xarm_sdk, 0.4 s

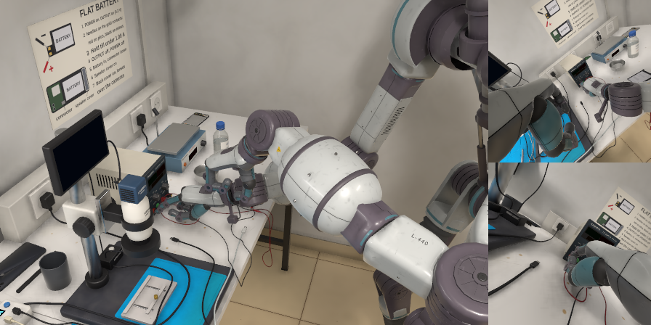R 738 -246 -3, 39 -25 -89, 74 -49 46, 0, tips 45 96 117, 40 133 151, 7 50 80. L 647 -21 225, 0 -1 -100, -73 69 0, 12, tips 24 -36 134, 26 -81 135, 9 -55 92. Base. Camera 842 832 872, -22 -82 -53, -97 26 0
right.set_servo_cartesian([737.9, -245.5, -3.2, 152.3, -0.5, 56.4])
right.set_gripper_position(0)
right.move_thumb(44.7, 96.1, 117.1)
right.move_index(39.6, 133.3, 150.7)
right.move_middle(7.5, 49.8, 80.2)
left.set_servo_cartesian([646.7, -20.9, 224.6, -179.7, -0.3, -133.4])
left.set_gripper_position(83)
left.move_thumb(24.0, -35.7, 133.6)
left.move_index(26.0, -81.1, 135.4)
left.move_middle(8.7, -54.6, 92.4)
base.move(0.0, 0.0, 0.0)

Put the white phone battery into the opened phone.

right.set_servo_cartesian([704.5, -231.9, 45.6, 155.7, -0.1, 58.5])
right.move_thumb(44.4, 95.3, 117.7)
right.move_index(40.0, 136.9, 149.7)
right.move_middle(7.3, 49.8, 79.7)
left.set_servo_cartesian([646.1, -20.8, 224.7, -179.7, -0.3, -133.4])
left.move_thumb(24.0, -35.5, 133.7)
left.move_index(26.0, -81.1, 135.3)
left.move_middle(8.7, -54.6, 92.5)
base.move(0.1, 0.1, 0.0)
